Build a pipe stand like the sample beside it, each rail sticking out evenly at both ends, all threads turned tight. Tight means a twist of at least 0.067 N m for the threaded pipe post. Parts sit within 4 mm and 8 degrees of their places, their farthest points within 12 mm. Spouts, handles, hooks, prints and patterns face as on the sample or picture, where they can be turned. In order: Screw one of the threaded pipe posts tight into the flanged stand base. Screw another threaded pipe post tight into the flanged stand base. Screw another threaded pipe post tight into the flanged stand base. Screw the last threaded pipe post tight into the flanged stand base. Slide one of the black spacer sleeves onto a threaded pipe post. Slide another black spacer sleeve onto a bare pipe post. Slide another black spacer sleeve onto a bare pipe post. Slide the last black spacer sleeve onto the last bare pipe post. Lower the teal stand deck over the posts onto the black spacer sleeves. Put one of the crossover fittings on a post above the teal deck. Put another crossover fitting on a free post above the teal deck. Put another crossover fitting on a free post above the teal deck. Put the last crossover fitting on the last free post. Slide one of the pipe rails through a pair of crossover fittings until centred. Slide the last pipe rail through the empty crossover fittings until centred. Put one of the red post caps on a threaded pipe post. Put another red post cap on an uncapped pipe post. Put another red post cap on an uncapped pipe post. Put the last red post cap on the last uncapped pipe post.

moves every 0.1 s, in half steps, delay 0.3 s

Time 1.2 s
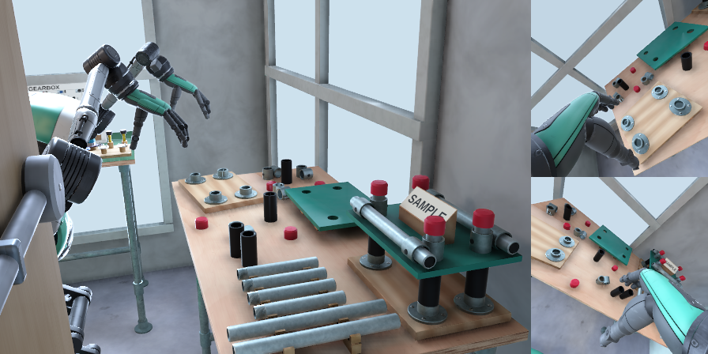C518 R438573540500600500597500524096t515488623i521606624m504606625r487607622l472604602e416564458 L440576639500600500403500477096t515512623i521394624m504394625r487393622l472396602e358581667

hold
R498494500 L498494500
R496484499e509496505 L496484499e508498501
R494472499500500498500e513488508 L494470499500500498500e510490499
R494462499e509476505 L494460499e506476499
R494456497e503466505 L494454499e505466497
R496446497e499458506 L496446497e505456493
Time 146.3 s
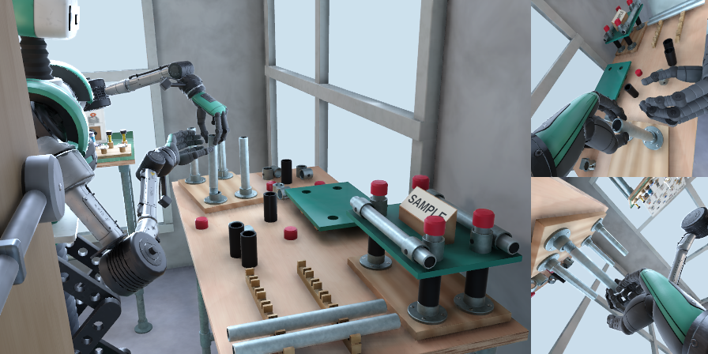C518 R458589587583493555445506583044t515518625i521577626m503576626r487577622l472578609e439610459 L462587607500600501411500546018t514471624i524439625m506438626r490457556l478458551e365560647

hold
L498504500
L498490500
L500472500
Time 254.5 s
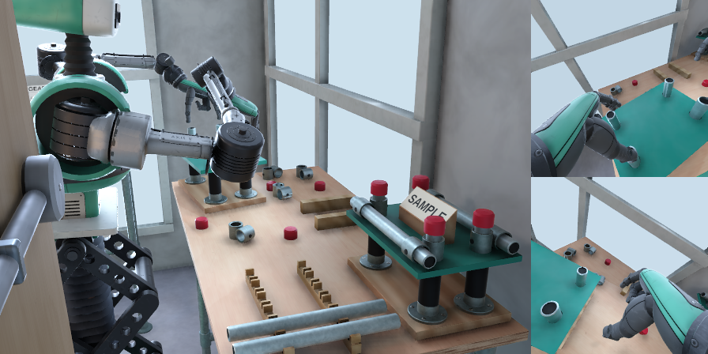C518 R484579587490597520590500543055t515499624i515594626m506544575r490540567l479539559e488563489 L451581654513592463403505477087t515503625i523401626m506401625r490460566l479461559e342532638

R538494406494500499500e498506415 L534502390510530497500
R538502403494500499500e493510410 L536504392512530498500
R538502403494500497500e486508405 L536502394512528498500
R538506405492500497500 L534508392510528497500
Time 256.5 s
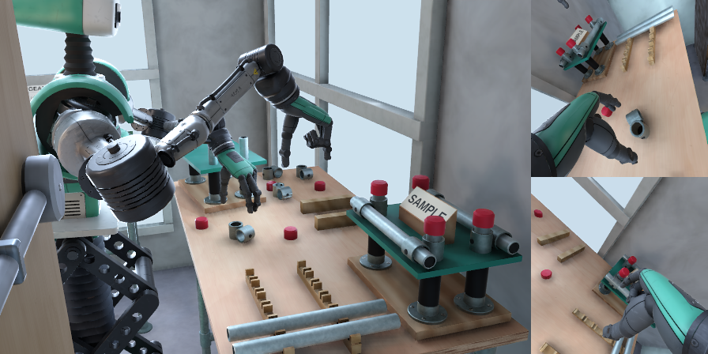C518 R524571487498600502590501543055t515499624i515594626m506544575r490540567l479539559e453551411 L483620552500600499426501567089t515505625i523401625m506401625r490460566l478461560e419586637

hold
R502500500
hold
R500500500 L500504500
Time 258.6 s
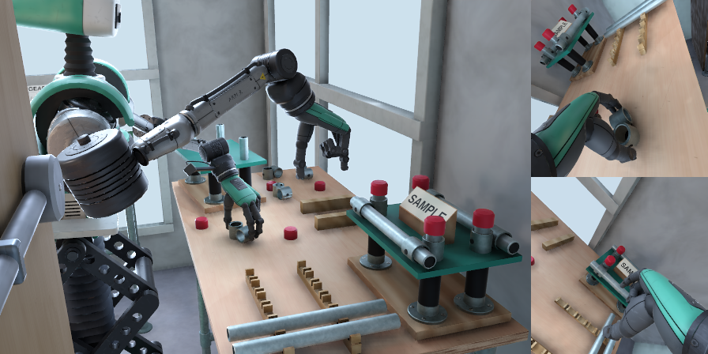C518 R528571476500600500590500543055t515499624i515594626m506544575r490540567l479539559e449550409 L484634550500600500426500568076t515500625i523408625m506409625r490460566l478461560e417590635

Lt500497500i500505500m500499500
Lt500502500i500505500
Lt499500500i499500500m500501500
Lt500483500i499507500m500510499r500499498l500500498
Lt502465496i499514499m500518497r500500497l501500497
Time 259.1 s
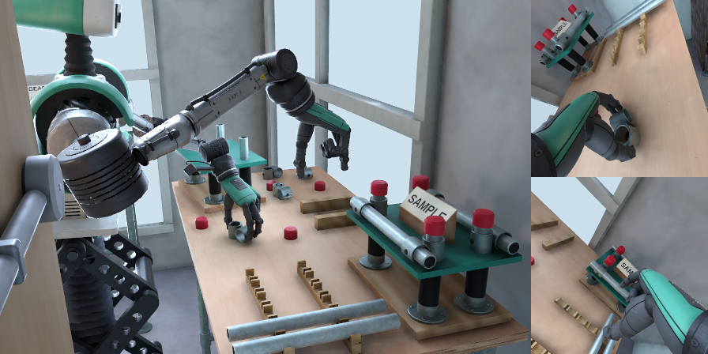C518 R528571476500600500590500543055t515499624i515594626m506544575r490540567l479539559e449550409 L484634550500600500426500568069t515497625i524414625m506413625r490460566l478461560e417590635

Lt503454492i499521498m500521495
Lt503457492i499521497r500500497l501499497
Lt503456490i498524496m499523494r500500497
Ll501500498
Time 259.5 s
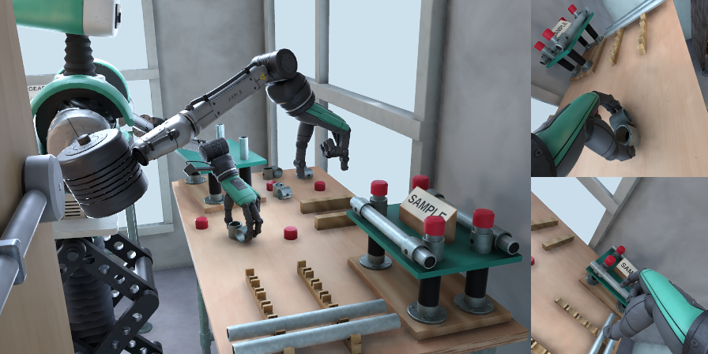C518 R528571476500600500590500543055t515499624i515594626m506544575r490540567l479539559e449550409 L484634550500600500426500568066t515496625i524415625m506415625r490460565l478461558e417590635

Li498523497r500500497l500500498
L500494500
L500474502500498500500r500500497l500500498
L501450508500496500500
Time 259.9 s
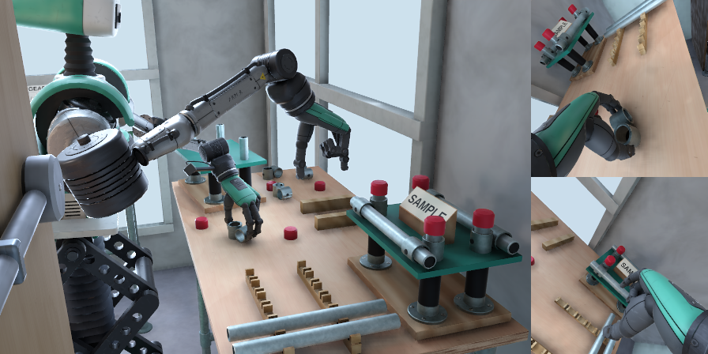C518 R528571476500600500590500543055t515499624i515594626m506544575r490540567l479539559e449550409 L484634550500600500426500568064t515495625i524415625m506416625r491460561l479460555e417590635

L502436531500486500500t503456491r499499498l500499498
L502430553500476500500
L504430569500468500500
L505434576500464500500r500499499l500499499
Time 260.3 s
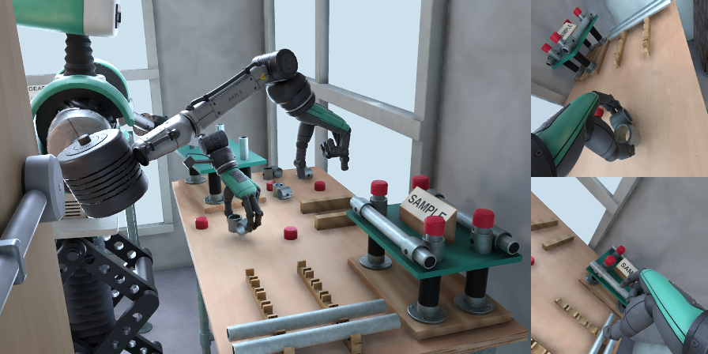C518 R529571476500600500590500543055t515499624i515594626m506544575r490540567l479539559e449550409 L484626552500600500423500564064t515494625i524415625m506416625r490460558l479460553e417587637

L505438578500464500500
L505436578500464502500
L505436578500464502500r500499499
L505436578500464500500
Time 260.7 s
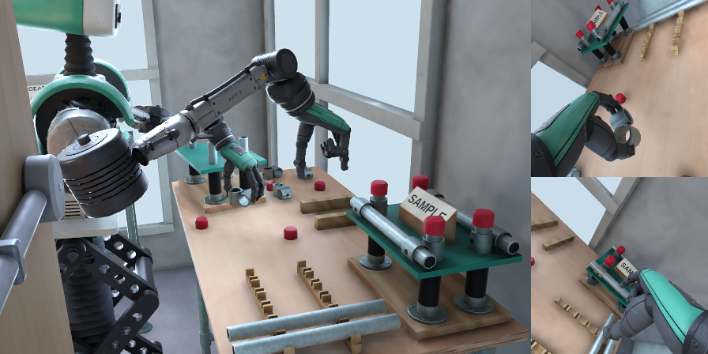C518 R528571476500600500590500543055t515499624i515594626m506544575r490540567l479539559e449549409 L485613566501600500411501546064t515494625i524415625m506416625r490459557l478459552e412582643

L505438578502464500500
L505436578502464500500e479458519
L505438578500464500500
L505436578500464500500
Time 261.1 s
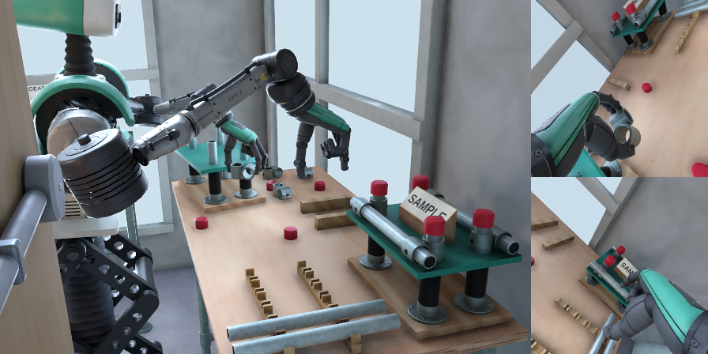C518 R529571476500600500590500543055t515499624i515594626m506544575r490540567l479539559e449549409 L486600582501600499402501521064t515494625i524415625m506416625r490458556l478459551e406574648

L505438578500464502500
L505440578500464502500
L505452578502464500500
L505466576502466500500
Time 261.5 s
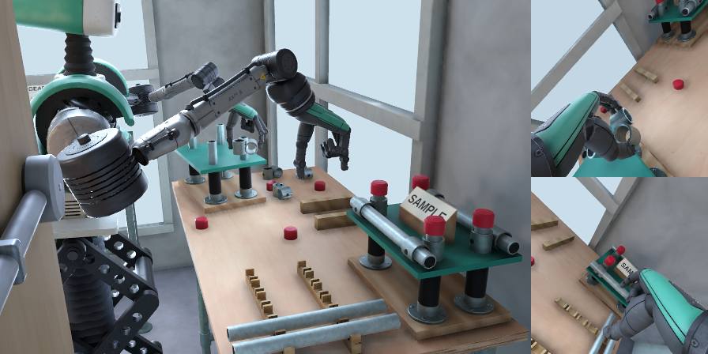C518 R528571476500600500590500543055t515499624i515594626m506544575r490540567l479539559e449549409 L487586601501600499400501491064t515494625i524415625m506416625r490458556l478459551e401565652

L503486565500470500500
L503500549500476500500
L502504527
L501502508502496500500
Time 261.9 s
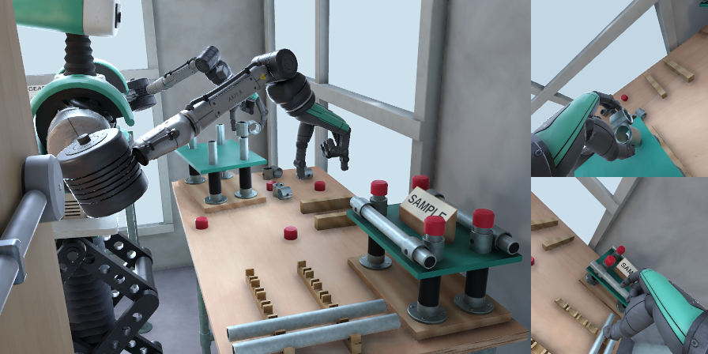C518 R529571476500600500590500543055t515499624i515594626m506544575r490540567l479539559e449549409 L488579615500600499405500469064t515494625i524415625m506416625r490458556l478459551e399562653

hold
hold
hold
hold
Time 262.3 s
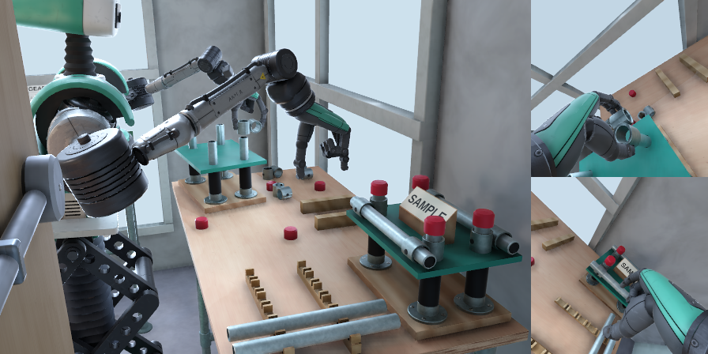C518 R529571476500600500590500543055t515499624i515594626m506544575r490540567l479539559e449549409 L488580620501600500408500461064t515494625i524415625m506416625r490458556l478459551e397561654

L498504502498502498500
L498510502496504497500
L496514501
L498516500498502498500
L500514500
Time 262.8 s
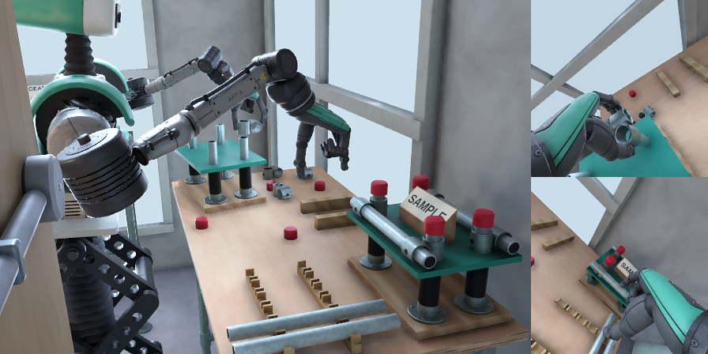C518 R529571476500600500590500543055t515499624i515594626m506544575r490540567l479539559e449549409 L488580620501600499408501462064t515494625i524415625m506416625r490458556l478459551e396561654

L500510500
hold
hold
hold
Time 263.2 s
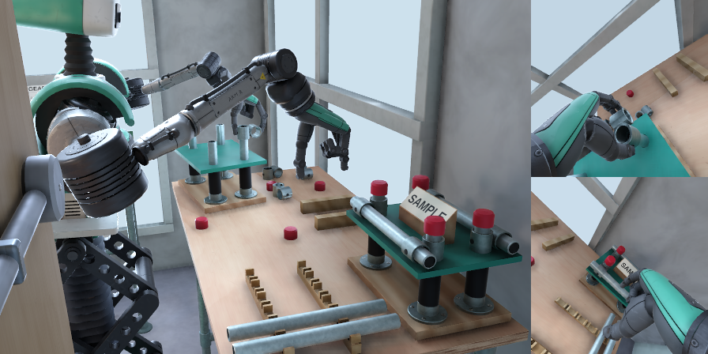C518 R528571476500600500590500543055t515499624i515594626m506544575r490540567l479539559e449549409 L488584620502600498407501463064t515494625i524415625m506416625r490458556l478459551e393561654

L498512500
L498528500
L498542500
L500546500
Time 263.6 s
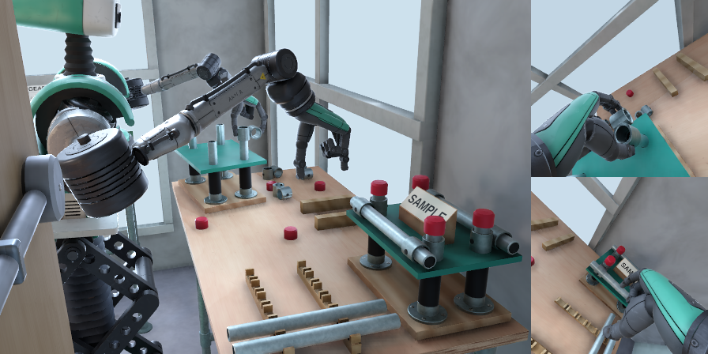C518 R528571476500600500590500543055t515499624i515594626m506544575r490540567l479539559e449549409 L488584620503600498407502463064t515494625i524415625m506416625r490458556l478459551e393561654

L500544500
L500538500
L500526500
L500514498
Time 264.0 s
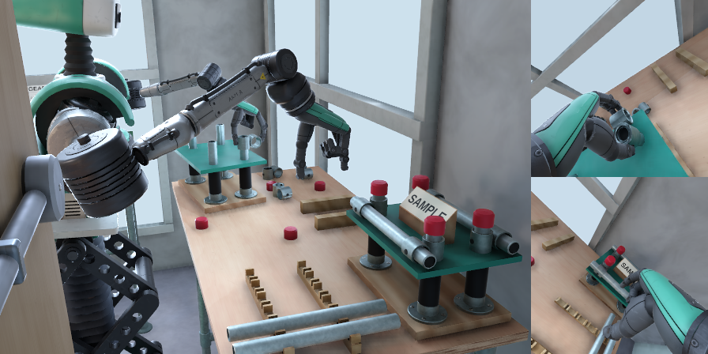C518 R528571476500600500590500543055t515499624i515594626m506544575r490540567l479539559e449549409 L488594620502600498407501463064t515494625i524415625m506416625r490458556l478459551e390563654

L498504500
L498502500t501466495i499517498m500517497r500499500
Lt500488500i500506500m500506499
L500500500t500501500i500499500m500499500r500501500
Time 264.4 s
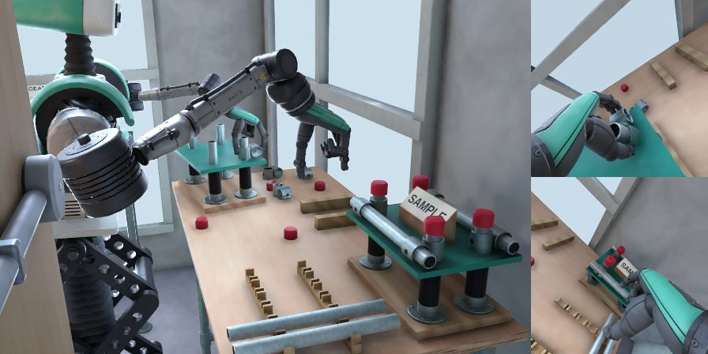C518 R528571476500600500590500543055t515499624i515594626m506544575r490540567l479539559e449549409 L488599620502600498407501463064t515494625i524415625m506416625r490458556l478459551e390564654

Lt500501500i500499500m500499500r500501500
Lt500501500i500498500m500498500
Lt500501500i500498500m500498500
Lt500504500i500494500m500495500r500500501l500501501
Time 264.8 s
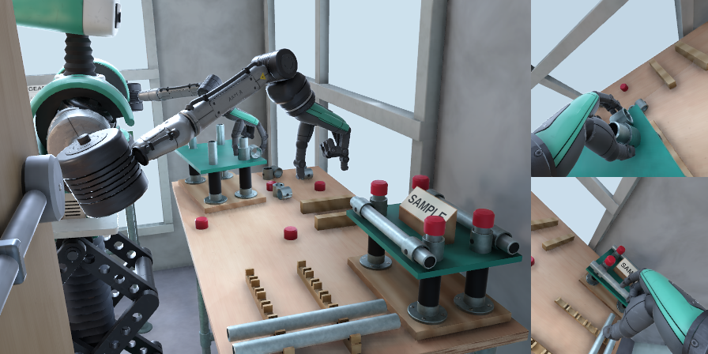C518 R528571476500600500590500543055t515499624i515594626m506544575r490540567l479539559e449549409 L488599620502600498407501463067t515496625i524415625m506415625r490457556l478459551e390564654

Lt500508499i500489500m500490500r500502503l501502503
Lt500507500m500490500r500501506l501502505
Lt500504500l500500504
Lr500500503l500500503
Lt500499500r500500502
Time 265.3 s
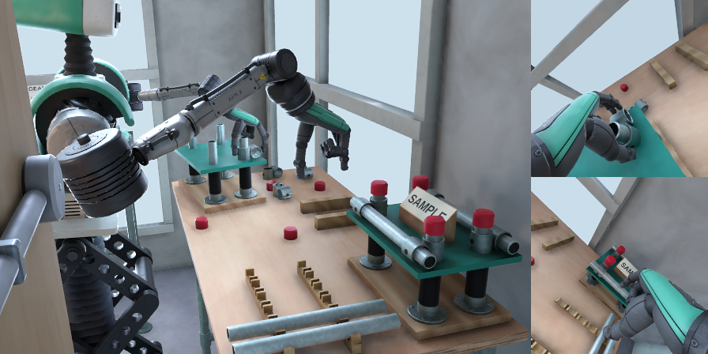C518 R528571476500600500590500543055t515499624i515594626m506544575r490540567l479539559e449549409 L488599620502600498407501463078t515501624i524408626m506409625r490459557l478460552e390564654

Lr500500502l500500502
Lt500499500
Lr500500502l500500502
Lr500500502
hold
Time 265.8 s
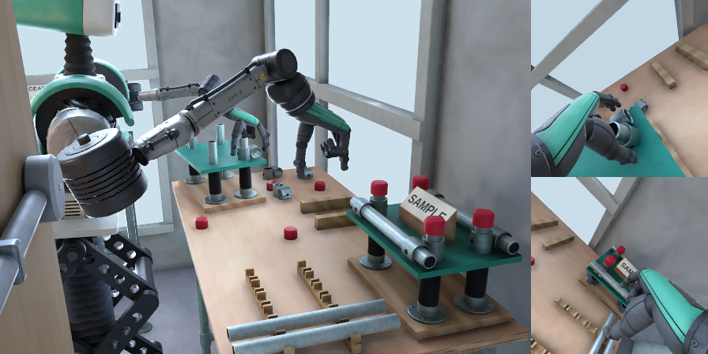C518 R528571476500600500590500543055t515499624i515594626m506544575r490540567l479539559e449549409 L488599620502600498407501463087t515505624i524402625m506402625r490460564l478460558e390564654

L500496500
L500474500l501501501
L500448500
L502426502e518484501
L507420509t500497500i500502500m500503500e522482501
L526442532502498500500t500491500i500508500m500509500
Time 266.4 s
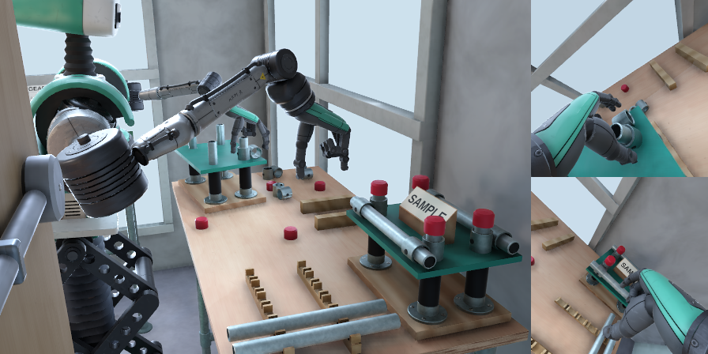C518 R528571476500600500590500543055t515499624i515594626m506544575r490540567l479539559e449549409 L488596620502600498407501463087t515504624i524402625m506402625r490460566l479461559e390563654

L543478553t500488500i500512500m500512500
L553512566500498502500t500488500i500511500m500512500
L554534571t500496500i500501500m500502500
L554550571502498500500t501483499i499508500m500508499r500500498l500499498
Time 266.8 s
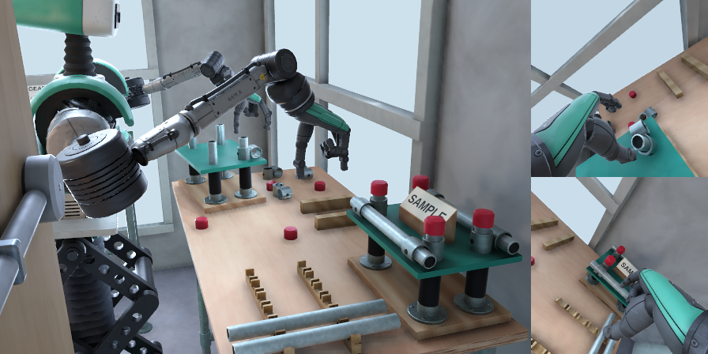C518 R528571476500600500590500543055t515499624i515594626m506544575r490540567l479539559e449549409 L492583625502600498407502463077t515499625i524407626m506407625r490460566l479461560e394561654

L553558568t500497500i500504500m500503500r500500501l500499500
L551560566502498498500t500488499i499508500m500508499r500500499l500500499
L551560566502498498500t499505500i501500500m500499501r500500501l500500501
L553560566502498500500i500499500
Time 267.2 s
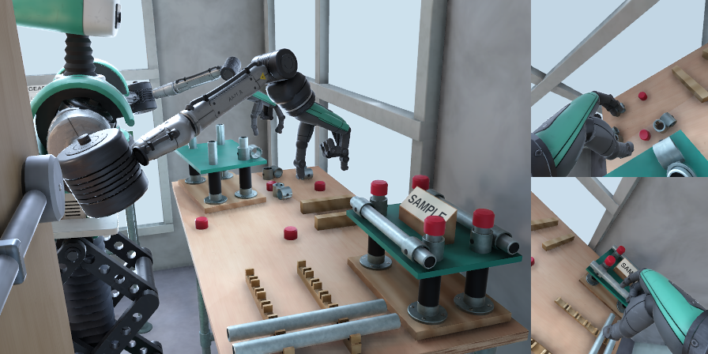C518 R528571476500600500590500543055t515499624i515594626m506544575r490540567l479539559e449549409 L505591641501600498408500462050t516483624i523418626m506418625r490460565l479461559e401565652

L553560568502496500500
L553560568t500503500m500499500
L551560566
L551560566502498498500
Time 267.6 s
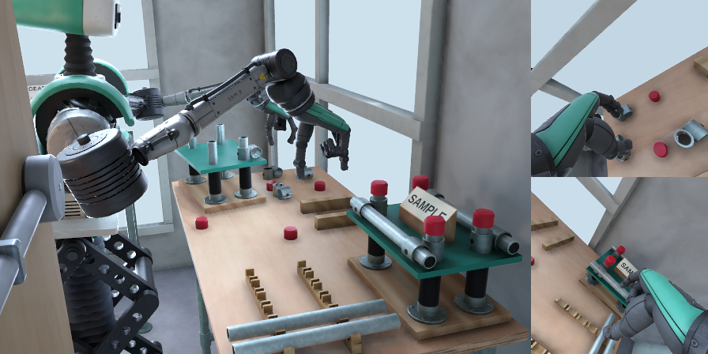C518 R528571476500600500590500543055t515499624i515594626m506544575r490540567l479539559e449549409 L514602653500600499408500461053t515487624i524418626m506418626r490460566l479461559e407569650

L551558564
L545550555502498498500
L534538543
L519520525504498499500
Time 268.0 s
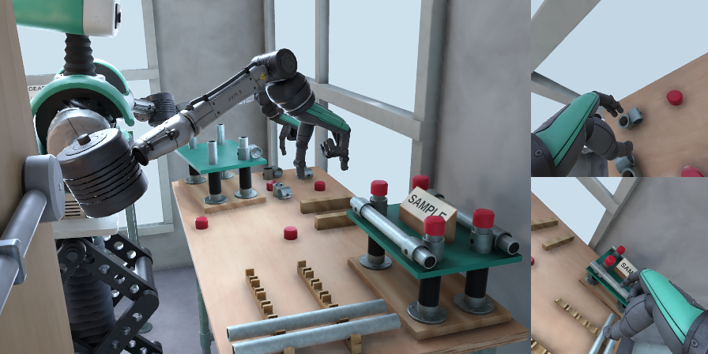C518 R528571476500600500590500543055t515499624i515594626m506544575r490540567l479539559e449549409 L526615667500600499409500459055t515488624i524418626m506418625r490460566l479461560e418572644

L507506509
R498498500
hold
L500504502500500500500
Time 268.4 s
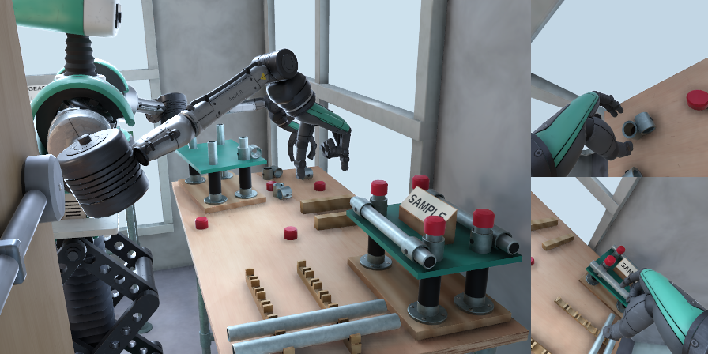C518 R529571476500600500590500543055t515499624i515594626m506544575r490540567l479539559e449549409 L532621675500600500409500458055t515488624i524418626m506418625r490460566l479461560e429572638

L500528502
L500550500
L500558498
L500548500
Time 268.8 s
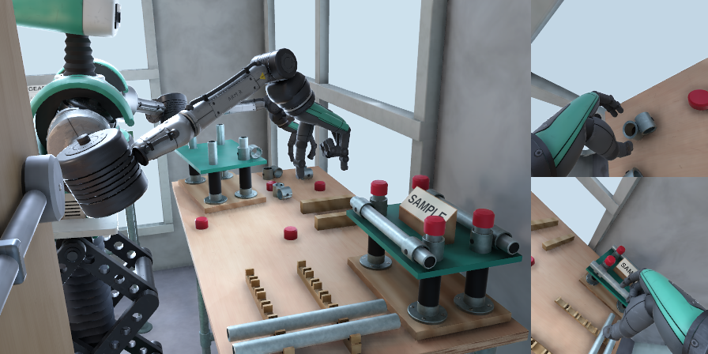C518 R528571476500600500590500543055t515499624i515594626m506544575r490540567l479539559e449549409 L532622675501600500409501458055t515488624i524418626m506418625r490460566l479461560e429572637

L498528500
hold
L500500500500498500500
hold
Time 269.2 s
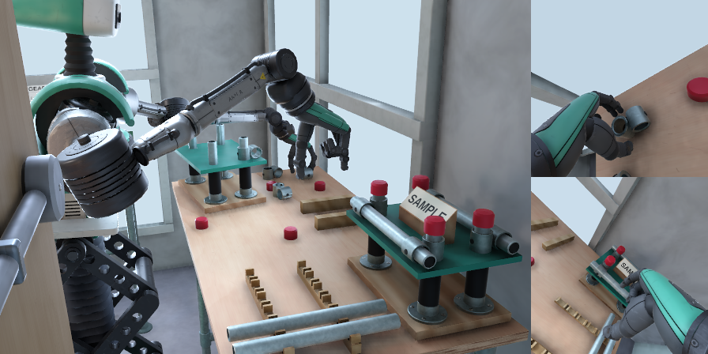C518 R529571476500600500590500543055t515499624i515594626m506544575r490540567l479539559e449549409 L532633675500600500409500458055t515488624i524418626m506418625r490460566l479461560e431575635

hold
Lt500497500i500502500m500503500
Lt500494500i500505500m500505500
Lm500505500
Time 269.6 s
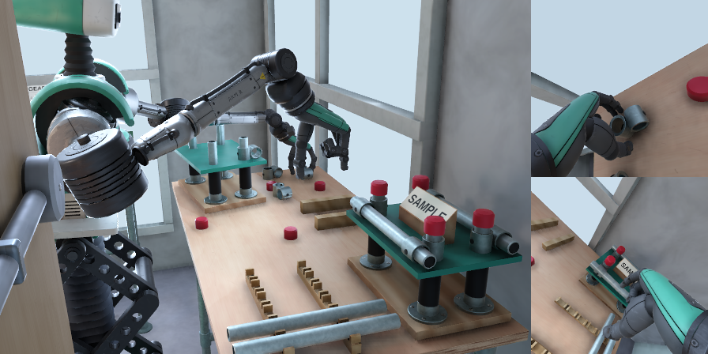C518 R528571476500600500590500543055t515499624i515594626m506544575r490540567l479539559e449549409 L532633675500600500409500457055t515488624i524418626m506418625r490460566l479461560e431576634

Lt500496500i500505500m500505500
Lt500496500i500505500m500505500
Li500505500m500505500
Lt500496500i500506500m500505500
Lt500496500i500506500m500505500
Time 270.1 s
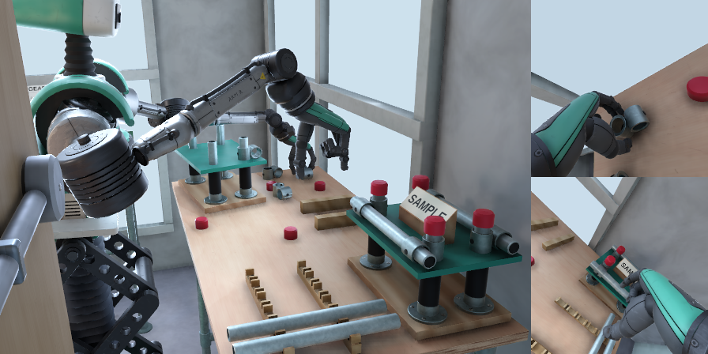C518 R528571476500600500590500543055t515499624i515594626m506544575r490540567l479539559e449549409 L532633675500600500409500458045t515483624i523423626m506423625r490460566l479461560e431576634

Lt500496500i500506500m500505500
Lt500501500i500506500m500505500
Lt501493499i500504499m500504499
Lt502476494i499511497m500510496r500500498l500500498
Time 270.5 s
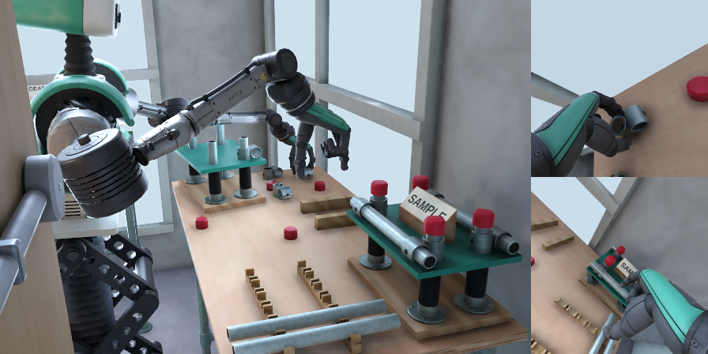C518 R528571476500600500590500543055t515499624i515594626m506544575r490540567l479539559e449549409 L532633675500600500409500458034t515479624i524430626m506430626r490460566l479461560e431576634

Lt504461486i498516494m499515493r500500497
Lt505458483i497519493m499518492l501500497
Lt505458482i497521492m499520491r500500497
Lm500521491r500500497l501499498
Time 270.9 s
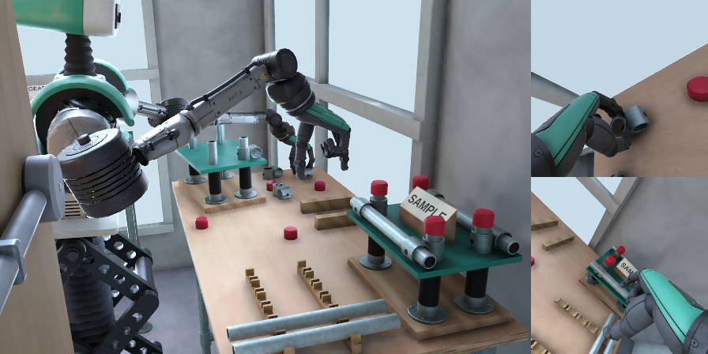C518 R528571476500600500590500543055t515499624i515594626m506544575r490540567l479539559e449549409 L532633675500600500409500457031t515479624i524433626m506432625r490460566l479461559e431576634

Ll500500498
Lr500500497l500500498
hold
L498494500r499500497l500499498
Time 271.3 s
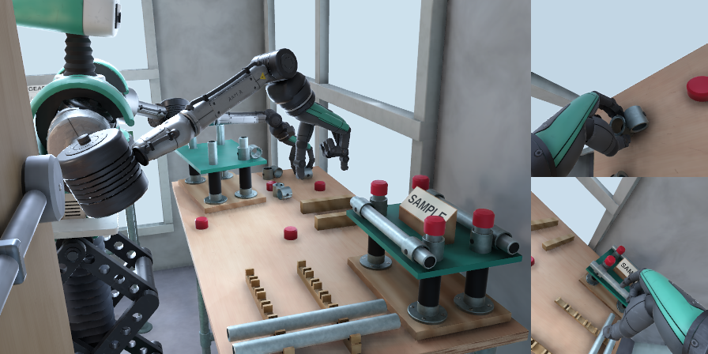C518 R528571476500600500590500543055t515499624i515594626m506544575r490540567l479539559e449549409 L532633675500600500409500458029t515476624i524433625m506432625r491460562l479460556e431576634

L496472497500502500500
L491448493500506500500e474486527
L475428474500516498500r500499498l500499498e447486545
L454418455498528500500
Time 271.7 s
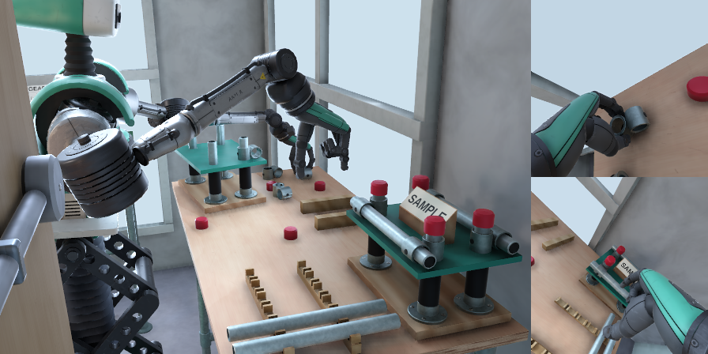C518 R529571476500600500590500543055t515499624i515594626m506544575r490540567l479539559e449549409 L532633675500600500409500458029t515476624i524433625m507432625r490460559l479460554e431576634

L442418443498536500500
L438422440498540500500r500498499
L436424438498540502500
L436424438498540502500
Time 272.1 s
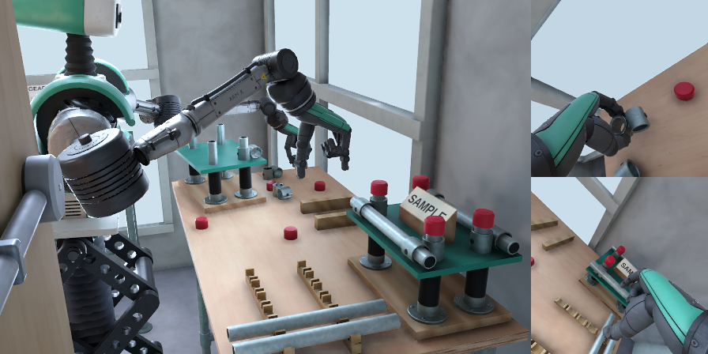C518 R529571476499600500590500543055t515499624i515594626m506544575r490540567l479539559e449549409 L527621670501600500405501468029t515476624i524433625m507432625r490459557l478459552e421574642

L436424438498540502500
L436424438498540502500
L436424438498540502500
L438426438498540502500
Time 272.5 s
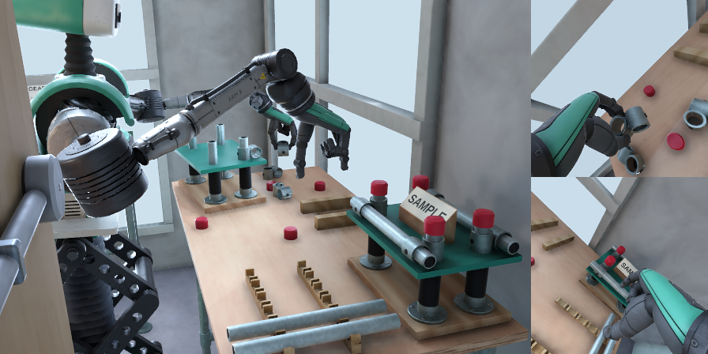C518 R529571476499600500590500543055t515499624i515594626m506544575r490540567l479539559e449549409 L513605657501600501400501496029t515476624i524433625m507432625r490457556l478459551e406570650

L438428438498542502500
L438432438498542502500
L436446438498540502500
L436460438498540502500e467476505
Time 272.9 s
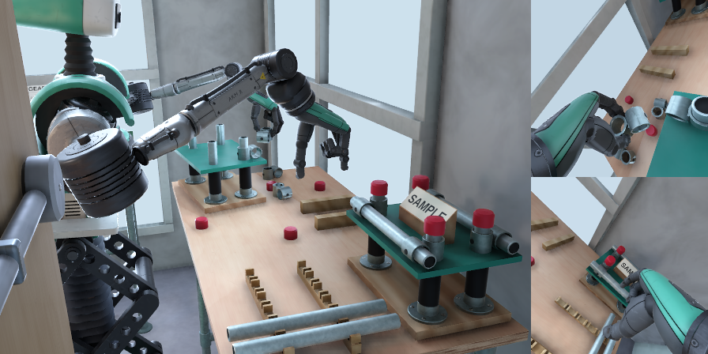C518 R528571476500600500590500543055t515499624i515594626m506544575r490540567l479539559e449549409 L500590644500600501403500524029t515476624i524433625m507432625r490457556l478459551e396564653

L436474438498540502500e463474505
L438482438496540499500
L438490438496540501500t506459482
L438492438498540502500
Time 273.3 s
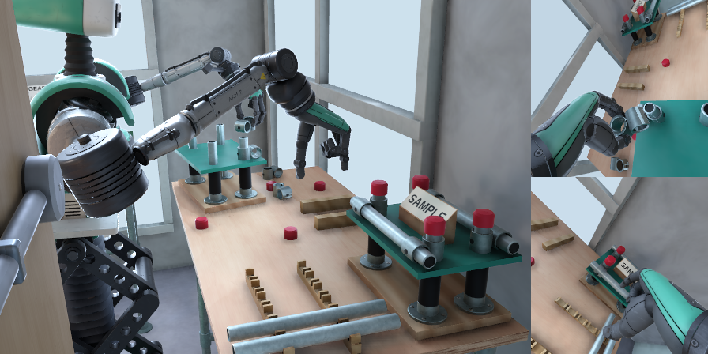C518 R529571476500600500590500543055t515499624i515594626m506544575r490540567l479539559e449549409 L486580632500600501414499551029t515476624i524433625m508432625r490457556l478459551e389559655

L438498438498540502500
L440504441498540500500
L447508448498534500500
L459508460498526502500
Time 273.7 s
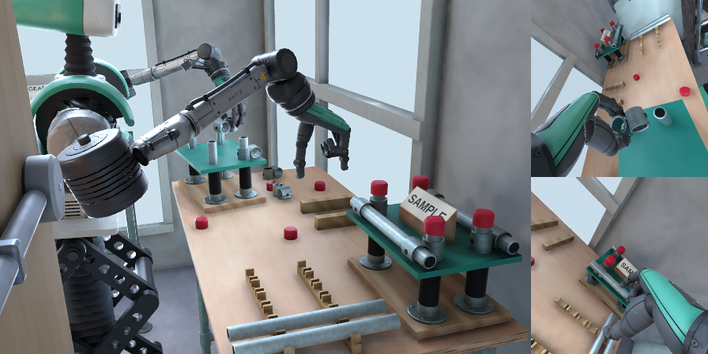C518 R528571476500600500590500543055t515499624i515594626m506544575r490540567l479539559e449550409 L473578619499600501432499574029t515476624i524433625m507432625r490457556l478459551e381554655

L477504478498514502500
L493500493
hold
hold
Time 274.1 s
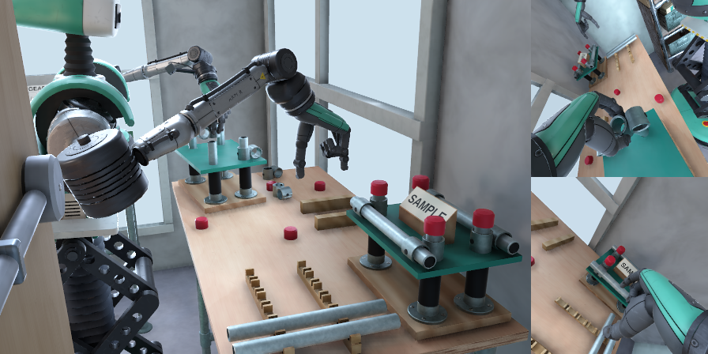C518 R528571476500600500590500543055t515499624i515594626m506544575r490540567l479539559e449550409 L462580608500600501452499588029t516476624i524433625m507432625r490457556l478459551e376551655

L502504500500500502500
L502510500499500504500
L502516500499500504500
L502516500
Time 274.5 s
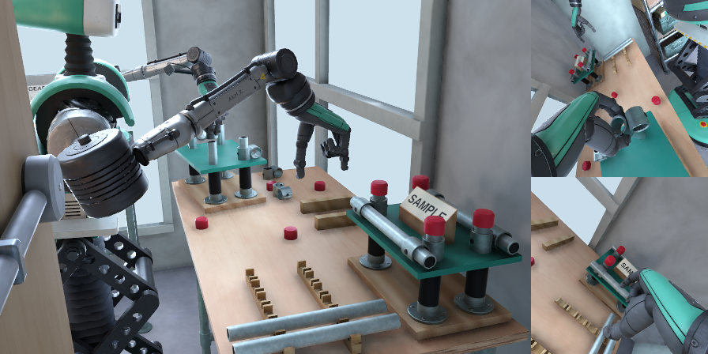C518 R529571476500600500590500543055t515499624i515594626m506544575r490540567l479539559e449550409 L461580607499600500454500589029t516476624i524433625m507432625r490457556l478459551e376551655

L500514500500500502500
L498508500
L500504500
hold
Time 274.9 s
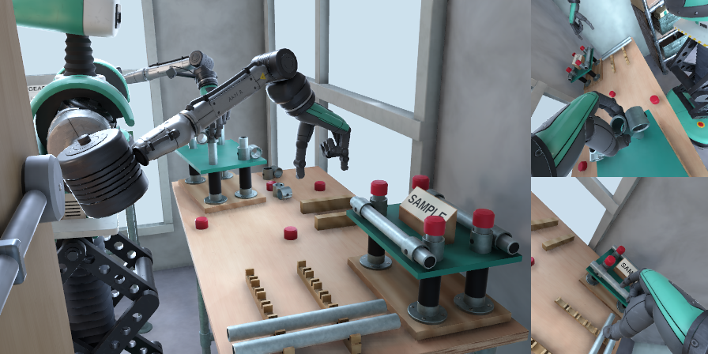C518 R529571476500600500590500543055t515499624i515594626m506544575r490540567l479539559e449550409 L462583607497600500454499589029t516476624i524433625m507432625r490457556l478459551e377552655

hold
hold
L500510500
L498526500
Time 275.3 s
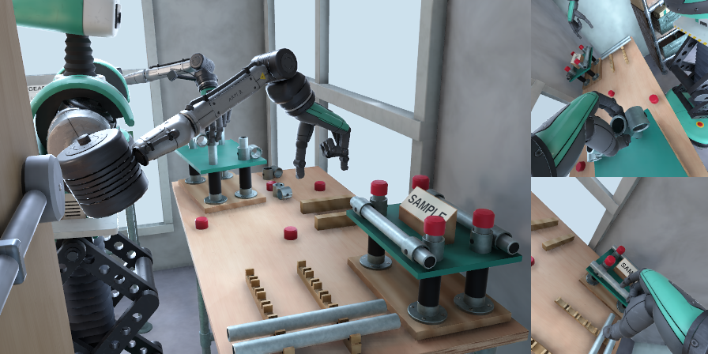C518 R528571476500600500590500543055t515499624i515594626m506544575r490540567l479539559e449550409 L462585607496600500454499589029t516476624i524433625m507432625r490457556l478459551e377552655

L498540500
L500546500
L500544500
L500538500
